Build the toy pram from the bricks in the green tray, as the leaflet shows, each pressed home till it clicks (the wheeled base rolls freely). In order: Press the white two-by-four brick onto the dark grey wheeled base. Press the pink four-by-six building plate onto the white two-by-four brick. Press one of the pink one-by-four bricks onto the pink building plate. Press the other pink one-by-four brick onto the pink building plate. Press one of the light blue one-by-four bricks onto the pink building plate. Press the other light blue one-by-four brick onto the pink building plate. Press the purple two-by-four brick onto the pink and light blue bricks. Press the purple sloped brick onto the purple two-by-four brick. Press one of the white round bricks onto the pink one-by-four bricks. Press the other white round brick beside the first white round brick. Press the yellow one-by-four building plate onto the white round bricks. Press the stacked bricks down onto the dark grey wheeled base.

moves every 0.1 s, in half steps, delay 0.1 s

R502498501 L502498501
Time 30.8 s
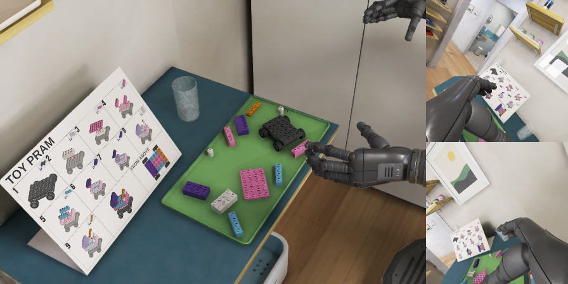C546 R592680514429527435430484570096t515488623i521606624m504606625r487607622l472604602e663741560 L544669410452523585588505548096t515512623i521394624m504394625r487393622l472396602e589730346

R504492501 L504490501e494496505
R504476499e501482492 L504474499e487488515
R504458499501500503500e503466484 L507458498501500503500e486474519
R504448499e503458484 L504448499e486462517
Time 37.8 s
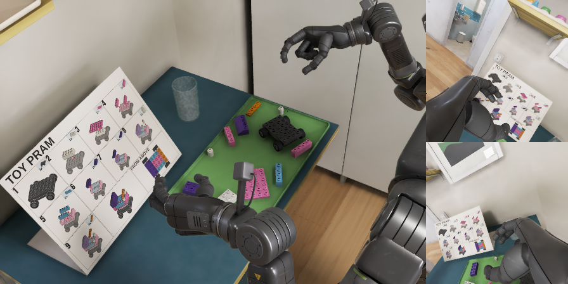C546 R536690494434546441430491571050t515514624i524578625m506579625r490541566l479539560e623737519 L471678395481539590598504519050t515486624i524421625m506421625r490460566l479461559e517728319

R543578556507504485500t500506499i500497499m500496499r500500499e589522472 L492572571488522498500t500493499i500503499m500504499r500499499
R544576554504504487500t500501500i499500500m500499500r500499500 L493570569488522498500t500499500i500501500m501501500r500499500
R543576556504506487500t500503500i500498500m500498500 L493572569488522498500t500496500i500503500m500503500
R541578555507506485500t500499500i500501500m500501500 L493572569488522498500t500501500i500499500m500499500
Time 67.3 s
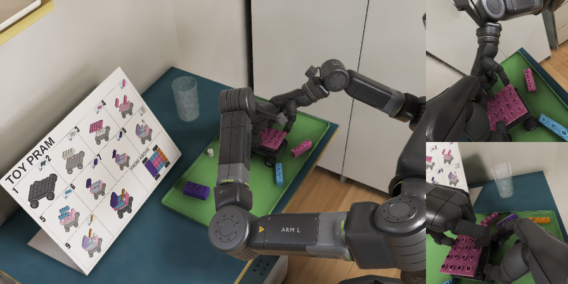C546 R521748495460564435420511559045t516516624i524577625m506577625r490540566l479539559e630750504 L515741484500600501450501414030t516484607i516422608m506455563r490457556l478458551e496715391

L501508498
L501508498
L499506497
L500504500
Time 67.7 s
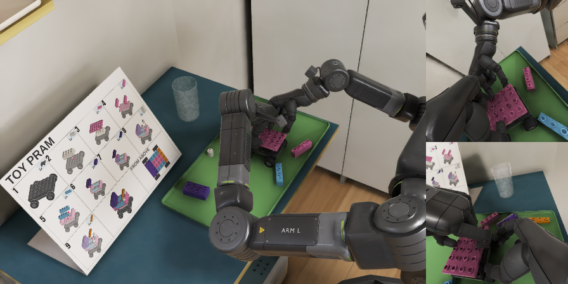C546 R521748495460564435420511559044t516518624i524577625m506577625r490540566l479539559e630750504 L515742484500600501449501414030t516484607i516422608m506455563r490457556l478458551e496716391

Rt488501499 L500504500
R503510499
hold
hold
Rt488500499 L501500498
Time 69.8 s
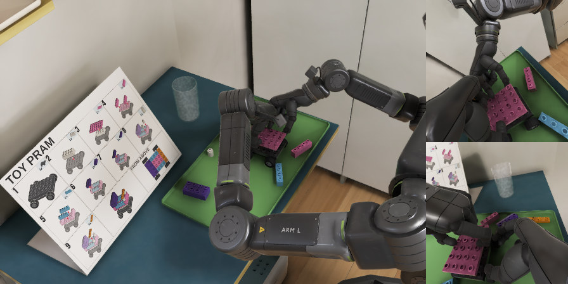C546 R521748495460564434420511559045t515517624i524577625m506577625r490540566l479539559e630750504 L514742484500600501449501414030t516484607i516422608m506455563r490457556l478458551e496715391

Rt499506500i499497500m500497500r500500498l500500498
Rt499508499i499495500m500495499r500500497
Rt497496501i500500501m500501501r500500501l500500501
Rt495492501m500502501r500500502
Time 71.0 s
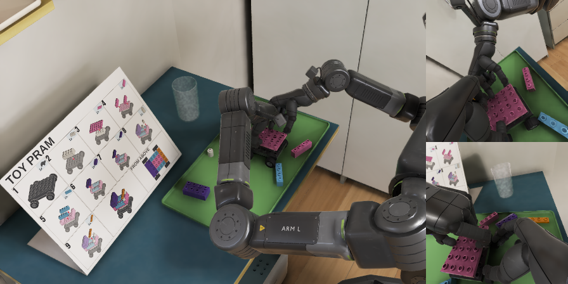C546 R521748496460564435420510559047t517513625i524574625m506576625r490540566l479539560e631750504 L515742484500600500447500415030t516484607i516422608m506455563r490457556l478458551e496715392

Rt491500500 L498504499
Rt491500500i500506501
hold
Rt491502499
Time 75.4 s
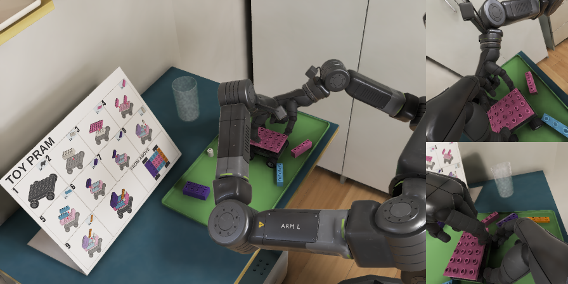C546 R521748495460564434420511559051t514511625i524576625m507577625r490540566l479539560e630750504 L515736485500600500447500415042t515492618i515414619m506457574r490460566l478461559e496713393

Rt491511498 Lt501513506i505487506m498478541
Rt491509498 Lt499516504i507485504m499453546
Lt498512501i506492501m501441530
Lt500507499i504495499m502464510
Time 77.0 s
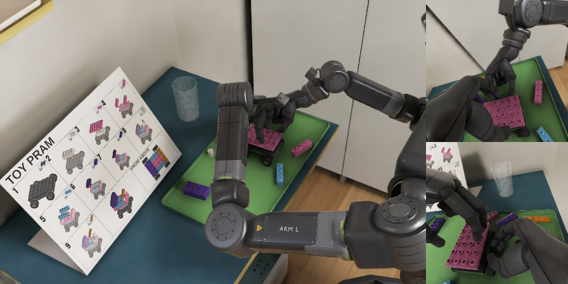C546 R521749495460565435420510559008t518538621i523561624m506562623r490540565l479539559e631751503 L514734484517598494480498402054t515488624i524420626m506418625r490460566l478461559e494713390

R503480503504496499500t498483506i501509503m501507504r500500502l500500502 L492494487497464482500t500497500
R505462510508492496500r500500502l500500502 L490496484499466483500t500496500
R499454510514484494500 L489498482499466483500i500502500m500502500l501500500
R491452508520476490500r500500501l500500501 L492498481501466484500t500493499i500504499m500504499r500500498l501500499
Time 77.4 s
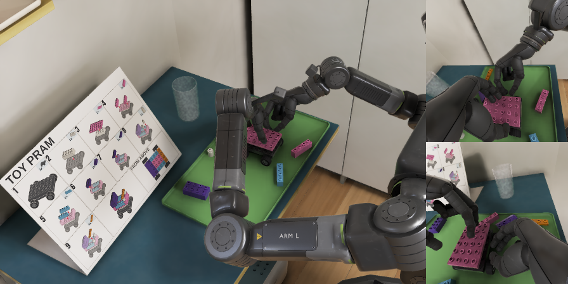C546 R522746497463567436419510557013t516535623i523563625m506563625r490540565l479539559e629749506 L513733481530595498506496400047t515485624i524423626m506423625r490460566l478461559e494715386

R480454504523472488500 L490500480501464484500t500499500i500500499m501500500r499500500l501500501
R470456503524472491500 L490498478503464484500i500499500r500500501
R461464498523474493500 L492500479503466484500r500500501
R457470497525474493500 L490502478505466483500
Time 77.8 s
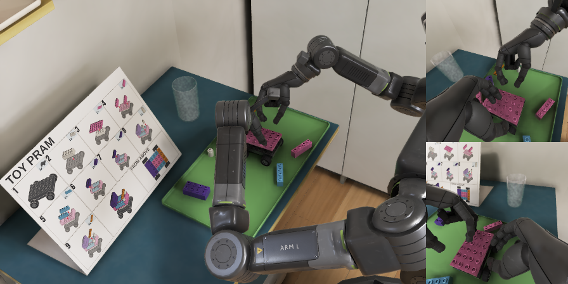C546 R518737498480579442410508542021t515529624i524565625m507565625r490540566l479539559e617739516 L511733478541591508532494405042t515481624i524425625m506424625r490460566l479461559e494718378

R453478496525472493500 L490504478507466483500
R451484495527472496500 L493506477507464485500
R449492494526474498500 L492508479507464485500
R449498494525474500500 L494510479509466484500
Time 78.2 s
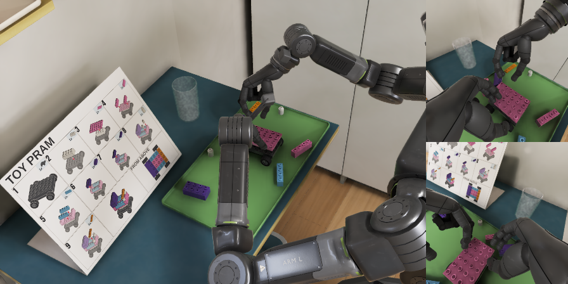C546 R509733499495589455403507524022t515528624i524565625m507565625r490540566l479539559e602730519 L509734474547585524554493416044t515482624i524424625m507423625r490460566l479461560e496723370

R449504494525474502500 L495510482511466487500
R451508495527472502500 L497512484511466487500
R458516495527474502500 L498512487511466487500
R461524496526474504500 L499514489512464489500
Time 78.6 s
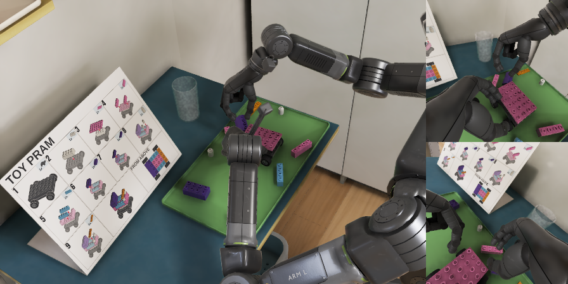C546 R498734498502596472400504505022t515528624i524565625m507565625r490540566l479539559e590723517 L507736471548577542573492432044t515482624i524424625m507423625r490460566l479461560e499730362

R472532495525472506500 L502514492514464490500
R482534496525474508500 L504514495514466490500e533534483
R493532496522476509500 L508518501513470492500
R499528497518478508500 L509520505510476495500
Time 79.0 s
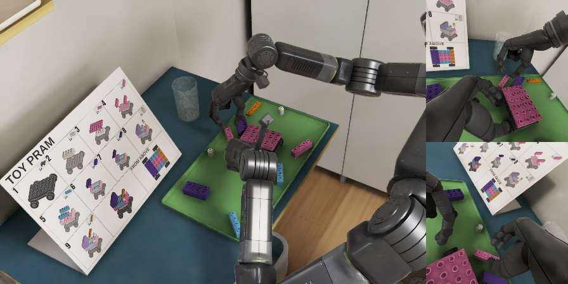C546 R491741498503600491401502486022t515528624i524565625m507565625r490540566l479539559e585721515 L507739470541568561588490453044t515482624i524424625m507423625r490460566l479461560e506737357

R503516499511486504500 L507512504505488497500
hold
L502498501500500500500
R501498498
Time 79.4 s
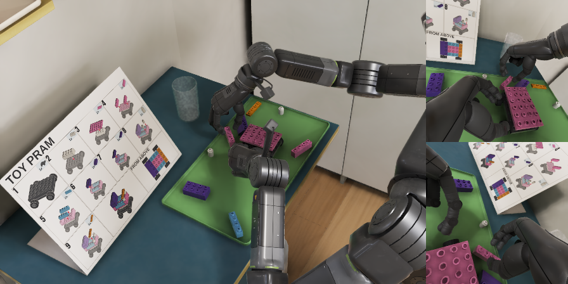C546 R491745498500600501403500475022t515528624i524565625m507565625r490540566l479539559e586722515 L507742471535564568592490462044t515482624i524424625m507423625r490460566l479461560e511742357

R502500501 L502500501
R503512503 L499510508
R505522504 L497520516500498500500
R503526503 L496522518
R504522501 L500520515
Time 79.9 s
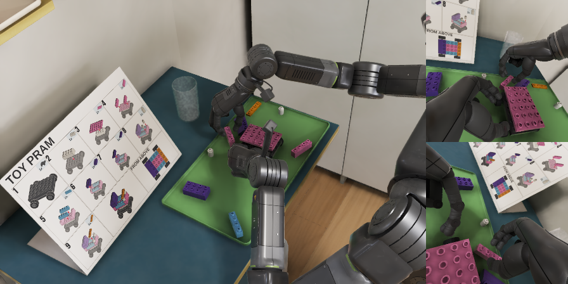C546 R491747499500600500403500475022t515528624i524565625m507565625r490540566l479539559e587724514 L507744473535564568592489463044t515482624i524424625m507423625r490460566l479461560e512743358

R503514499 L502518507
R503508499 L502516501
hold
L500506500
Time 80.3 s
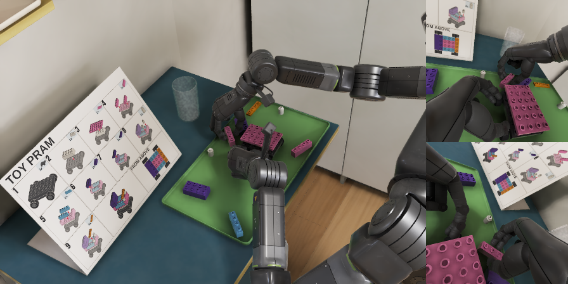C546 R491751499500600500403500475022t515528624i524565625m507565625r490540566l479539559e588725514 L507748475535564569592490463043t517482624i524424625m507424625r490460566l479461560e513744359

Lt497500500
R500498500
Lt496500500i499499500
Rt500505500i500496500m500495500
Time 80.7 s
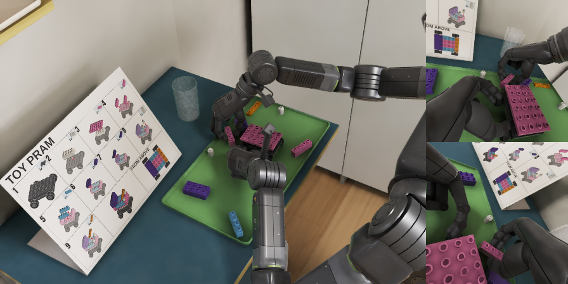C546 R491752499500600500403500475022t515528624i524565625m507565625r490540566l479539559e588725514 L506748475535564569592490463044t517483624i524424625m507423625r490460566l479461560e513744359

hold
Rt500505500i500495500m500494500 Lt495501500
Rt500504500i500495500m500494500
Rt500499500i500495500m500499500
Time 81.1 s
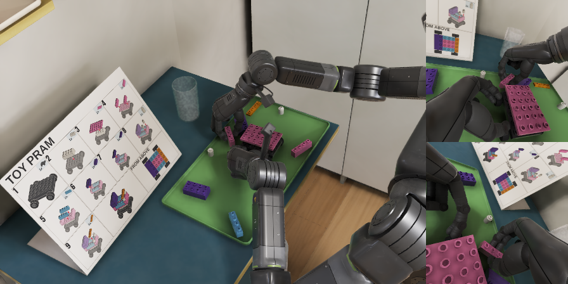C546 R491751499500600500403500475014t515532625i524561625m507560626r490540566l479539559e588725514 L506748475535564569592490463044t517482624i524424625m507423625r490460566l479461560e513744359

Rt500507498i499498499m499497498 Lt494501500
Rt501517494i499495497m499493496r500500497l500500497
Rt503525490i498492496m499489494l501500497
Rt502523491r500500497 Lm499500500
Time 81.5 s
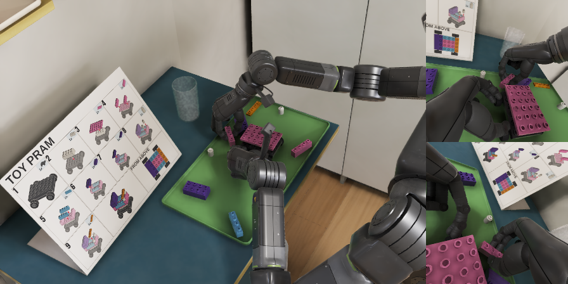C546 R491751499500600500403500475011t515534624i524560625m506559625r490540564l478539558e588725514 L506748475535564569592490463044t517482625i524424625m507423625r490460566l479461560e513744359

Ri498490497r500500497l501501498 Lt493501500
Rt502521492l501500498 Li499499501
Rr500500497l500500498 Lt493501499
Ri499489496r500500497l500500498 Lt493501499
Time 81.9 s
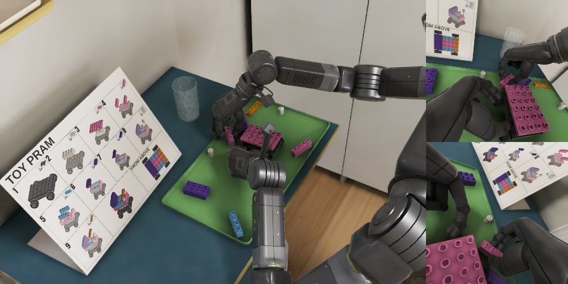C546 R491751499500600500403500475010t516534624i523560625m506559625r490540561l479540555e588725514 L506748475535564569592489463044t516482625i523424626m506423625r490460566l479461560e513744359

Lt493501499i499498500
Rr500501497l500501498 Lm501500500
hold
Li500498500
R502494501500504500500r500501499l500501499
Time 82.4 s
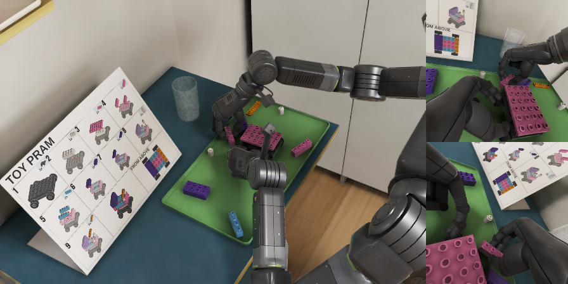C546 R491751499500600500403500475010t515534624i524560625m506559625r490541557l479540552e588725514 L506748475535564569592490463044t515483624i523424626m506423625r490460566l479461560e513744359

R503478499499512502500 Lt493501500i500497500
R505462497499520502500
R508450494499528502500r499501499 Lm500501500
R516444490499534502500
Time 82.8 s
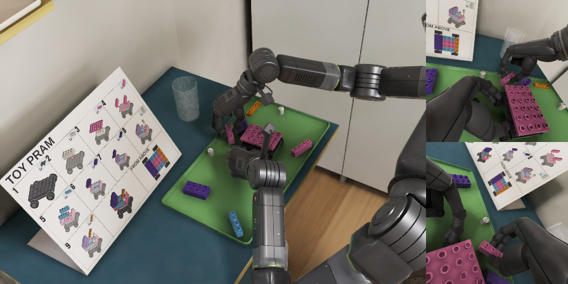C546 R491748499500600500401499483010t515534624i524560625m506559625r490542557l478541552e588725514 L506748475535564569592489463044t516483624i523424625m506423625r490460566l479461560e513744359

R526444485499536502500 Li500498500
R534448479499536502500 Lt492501499
R538456474500536500500
R538468474500536500500
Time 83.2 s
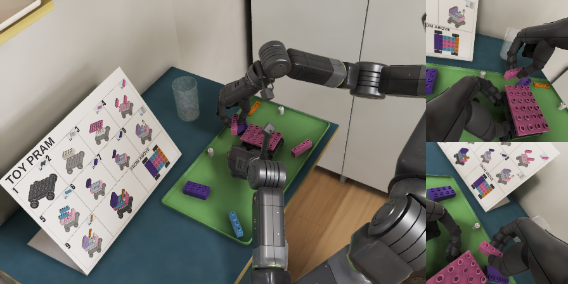C546 R496736496498600500400498509010t515534624i524560625m506559625r490542556l478542551e588724515 L506748475535564569592489463044t516483624i523423625m506423625r490460566l479461560e513744359

R535484476499536502500
R529500482499532502500 Li501498500
R516514490500524500500
R506520495500516500500
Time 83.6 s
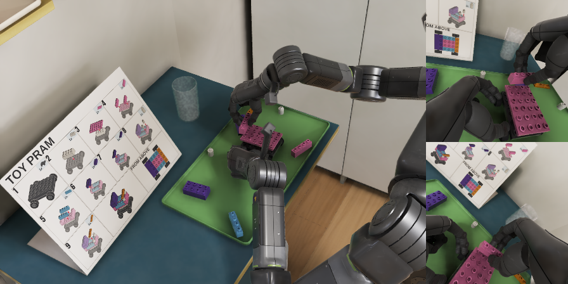C546 R503733491496600500406496535010t515534624i524560625m506559625r490542556l478542551e588726513 L506748475535564569592489463045t515483624i524423625m506424625r490460566l479461560e513744359

hold
Lt498496500i499502500m500502499r500500499l500500499
R500498500501500498500 Lt500491499i499504500m500504499r500500497l500500497
Lt500490499i499505500
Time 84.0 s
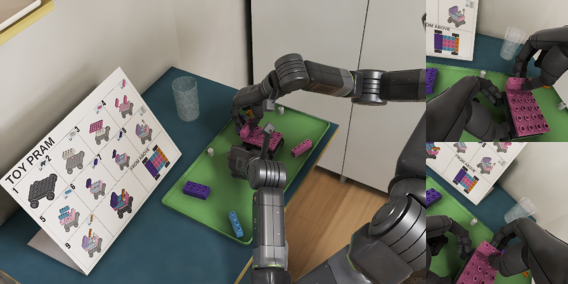C546 R504735491496600501409496541010t515534624i524560625m506559625r490542556l478542551e588728512 L507748475535564569592489463045t516484624i524422625m506424625r490460566l479461560e513744359

Lt499492500r500500497l501500497
Lt499505501i499499500m500496501r500500502l500500502
Lm500496501r500500502l500500502
R502500501 Li499495501
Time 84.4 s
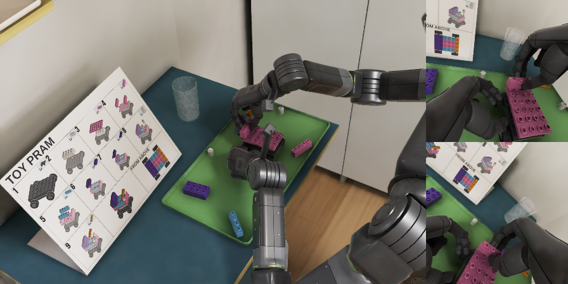C546 R503735490497600501409497542010t515534624i524560625m506559625r490542556l478542551e588728512 L506748475535564569592490463034t515476624i524427625m506427625r490460563l479461557e513744359

Lt500504500r500500501l500500501
Lt500505500i499495501
R502498501
Lt499505500i499496500
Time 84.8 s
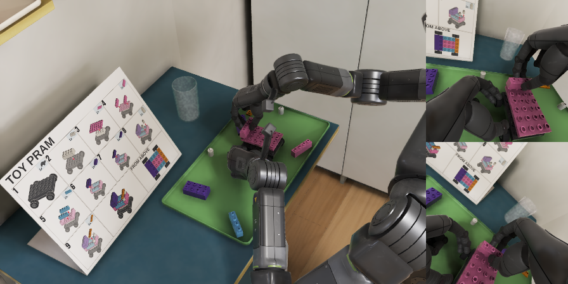C546 R504736491497600501409497541010t515534624i524560625m506559625r490542556l478542551e588728512 L506748475534564569592490463041t516480624i524425626m506424625r490460566l479461559e513744359

hold
R502498501 Lt498505500
Li499496500
R502498501498502499500 L503506499t498505501
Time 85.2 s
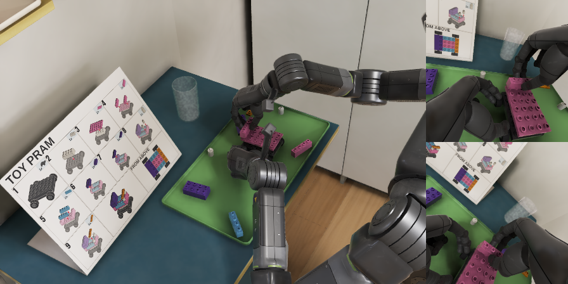C546 R504736491497600501409497541010t515534624i524560625m506559625r490542556l478542551e588728512 L506748475534564569592490463042t516481624i524424625m506424625r490460566l479461559e513744359

R504498499499504497500
R504498499499504497500 Lt497505501
hold
R502500501 Lt497506500
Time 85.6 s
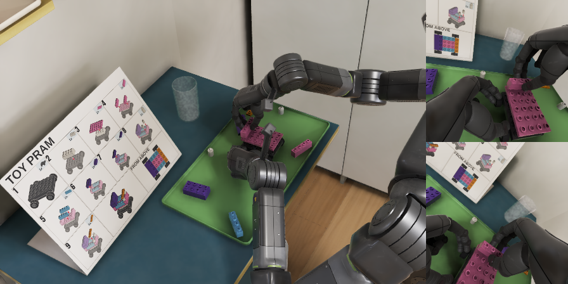C546 R504736491498600500410499543010t515534624i524560625m506559625r490542556l478542551e587728512 L506748475535564569592490463043t516482624i524424625m506424625r490460566l479461559e513744359

Rt501521492m500490495r500501500l500500499
R500502500 Lt496506500
R500504500
R503504499
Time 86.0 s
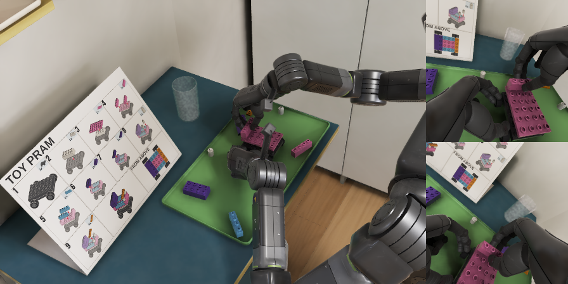C546 R504736491498600500410499544010t515534624i524560625m507559625r490543556l478542551e587728512 L506748475535564569592490463044t516483624i524424625m506424625r490460566l479461559e513744359

R502504501 Li500496501
R502504501
Lt495504500
Li500501500
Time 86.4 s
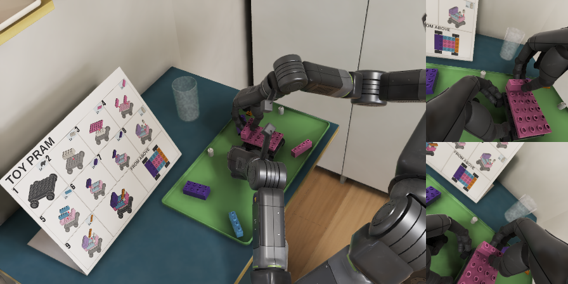C546 R504736491498600500410498544010t515534624i524559625m507559625r490543556l478542551e588728512 L506748475535564569592490463047t516485625i524421626m506424625r490460566l479461559e513744359

Lt494502500i500503500
Lt494500500
hold
Lt494498500i500503499
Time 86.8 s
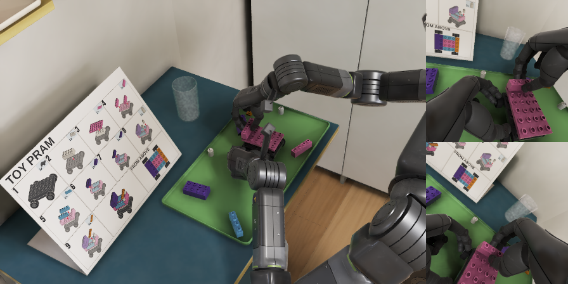C546 R504736490498600500410499544010t515534624i524559625m507559625r490543556l478542551e588728512 L506748475535564569592489463049t516487625i524422626m506424625r490460566l479461559e513744359

Rt502519493m498490496 Lt494497499
R502502501t502517494i498491497 Li500503499
R502500501t502516495m499491497 Lt494497499
R504500499501506504500t502515495i498492497
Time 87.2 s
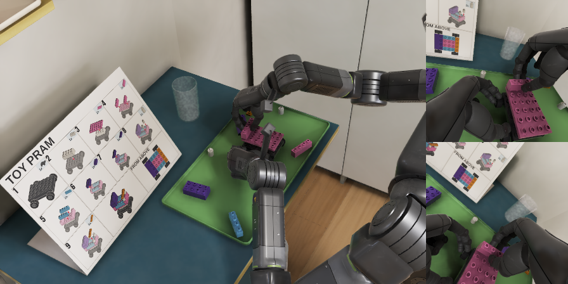C546 R504736490498600500410498544010t515534624i524560625m506560625r490543556l478542551e588728512 L506748475535564569592489463047t516485625i524423625m506424625r490460566l479461559e513744359

R509500499502510507500t502514495m500492497 Lt494496500
R509502499502508507500 Li499502500
Rt502514496 Lt494496500
R502502501i499493498m499493497 Lt493496499
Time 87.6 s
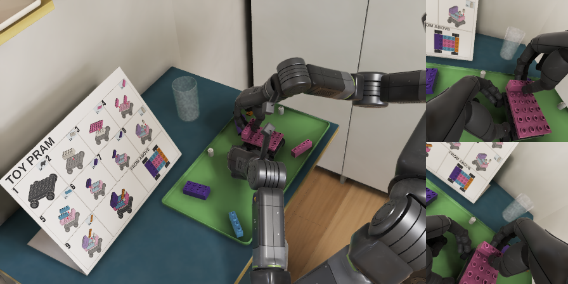C546 R505736490494600501412495548011t515534624i523560625m507559626r490543556l478542551e589729511 L506748475535564569592489463045t516484625i524424625m506424625r490460566l479461559e513744359

R502504501
R502504501
Rt502513496
hold
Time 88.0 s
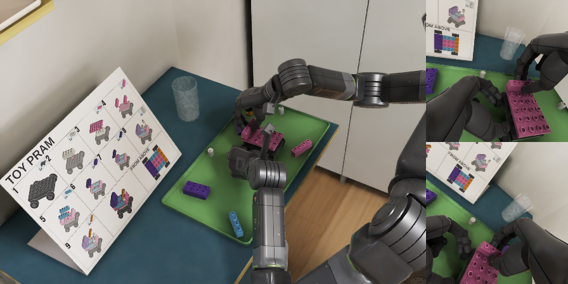C546 R505737490494600501412494548011t515534624i524560625m506560625r490543556l478542551e589730511 L507748475535564569592489463044t516483624i524424625m506424625r490460566l479461559e513744359

hold
R502508501t502517494i498491497m500491496l501500501
R502514501t504528488i497485494m499486493 Lt493496499
R502518501t505534483i497482492m499483491
R502520501499500497500t505534483 Lt493497499i500501500
R502516501t505534483i497482492m499482491
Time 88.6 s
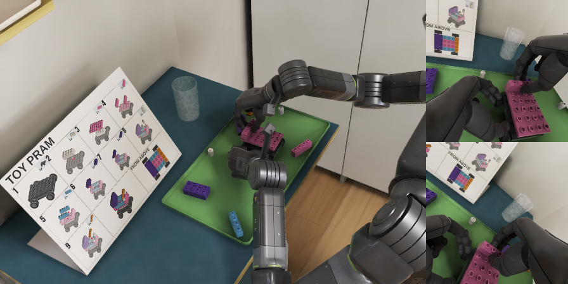C546 R505737490493600501412493548009t515535624i523559625m506559625r490543556l478542551e589730511 L507748475535564569592489463043t515482624i524424625m506424625r490460566l479461559e513744359

hold
R502510501
R503506503 Lt492499500
R503502503
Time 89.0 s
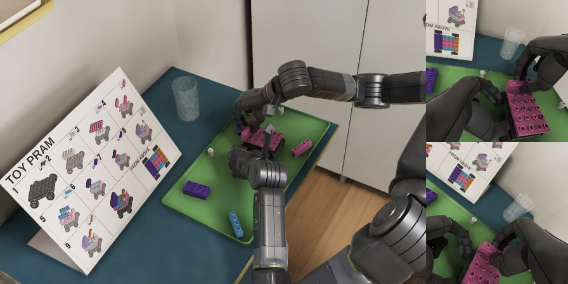C546 R504738490493600501412494548009t514536624i521560625m504560625r490543556l478542551e589730511 L507748475535564569592489463042t516481624i524425625m506424625r490460566l479461559e513744359

R503500503 Li499500501
R504500501 Lt492500499i500499500
hold
Lt492501499
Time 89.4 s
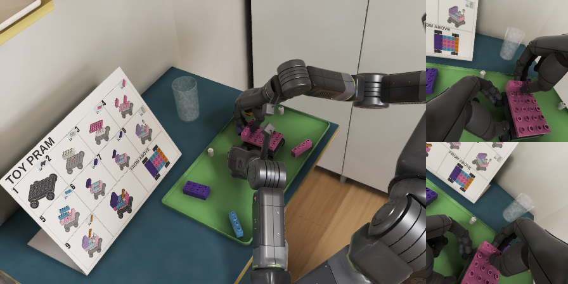C546 R505737490494600501412495548009t514535624i521560625m504559625r490543556l478542551e589730511 L507748475535563569592489463041t515481625i524425626m506424625r490460566l479461559e513744359

hold
Lt492502499
R502500501
Lt492502500
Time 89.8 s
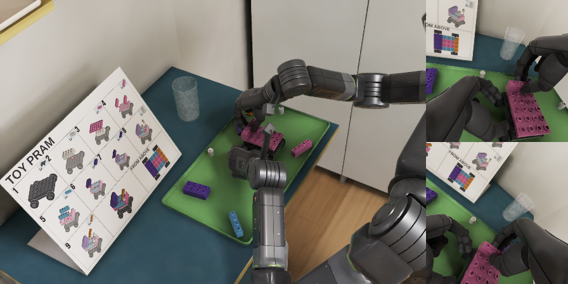C546 R505737490494600501412495548009t514535624i521560625m504559625r490543556l478542551e589730511 L507748475535564569592489463042t515481624i524424625m506424625r490460566l479461559e513744359

Li500498501
hold
R501504503499500497500t505533484i499481492 Li500499500
R499508502495498496500
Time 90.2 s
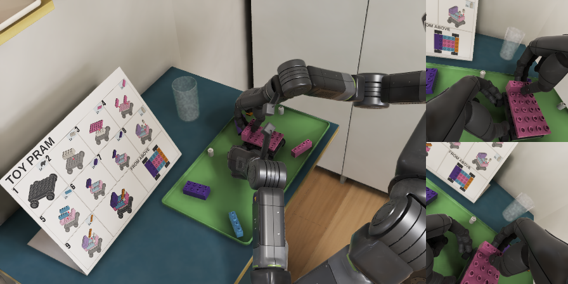C546 R505737490494600501412495548009t514535624i521560625m504559625r490543556l478542551e589730511 L507748475535563569592489463043t515482624i524423626m506424625r490460566l479461559e513744359

R499512502495498496500
R501516503 Lt491502499i500501500
R501520503 Lt491503499
R499522502
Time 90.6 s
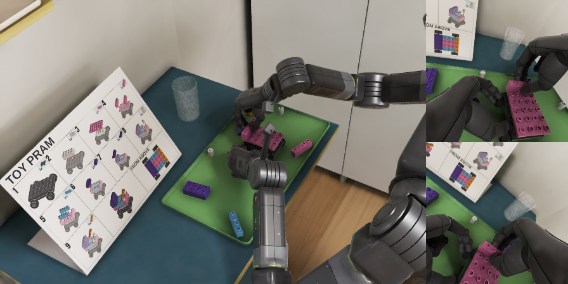C546 R505738490496600498412497547009t514535624i522560625m504559625r490543556l478542551e589730511 L507748475535564569592489463043t515482624i524423625m506424625r490460566l479461559e513744359

R499524502t506535483i499483493
R499522502
R499516502 Lt491504500
R500510500
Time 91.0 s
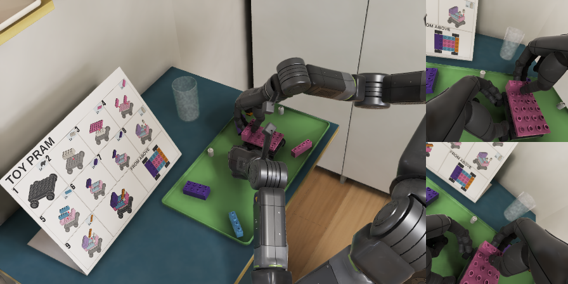C546 R505738490495600499412496547009t515535624i523559625m504559625r490543556l478542551e589730511 L507748475535564569592489463043t515482624i524424626m506424625r490460566l479461559e513744359

R500504500
R500500500
hold
hold
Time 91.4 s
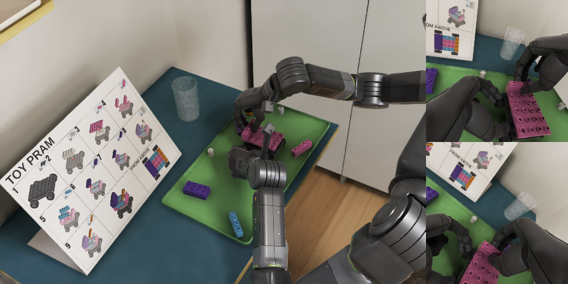C546 R505737490497600498412498547009t515535624i523559625m504559625r490543556l478542551e589730511 L507748475535563569592489463044t515483625i524424626m506424625r490460566l479461559e513744359

hold
hold
Rt504533484
Rt502517494i499492497m501492496
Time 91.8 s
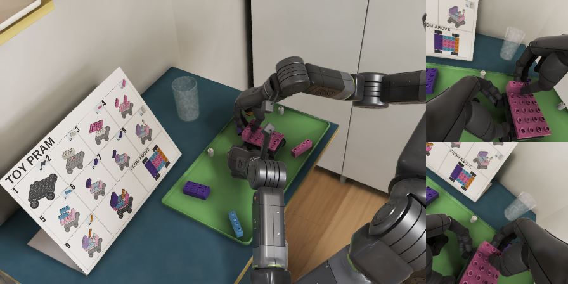C546 R505737490497600498412498547009t515535624i523559625m504559625r490543556l478542551e589730511 L507748475535564569592489463045t515484625i524424626m506424625r490460566l479461559e513744359

Rt500499500i500501500m500500501
Rm500501500 Lt492501499
Rt500499500i500502500m499502500
Rt500499500i500502500m499502500
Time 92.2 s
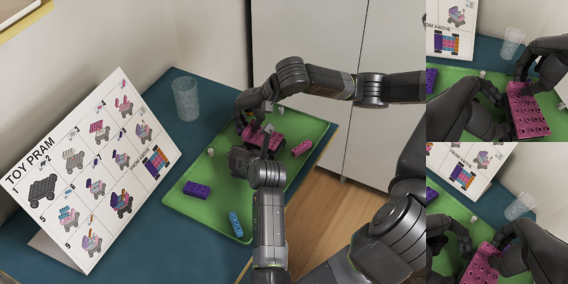C546 R505738490497600498412498547013t515532624i523561625m504560625r490543556l478542551e589730511 L507748475535564569592489463045t515484625i524424626m506424625r490460566l479461559e513744359

Rt500498500i500503500m499503500 Lt492500499
Rt500492500i500507500m501507500r500500503l500499503
Rt501491500i500505500m502506500r500498506 Lt492500499
Rt501495500i500504500r500499503l501497504
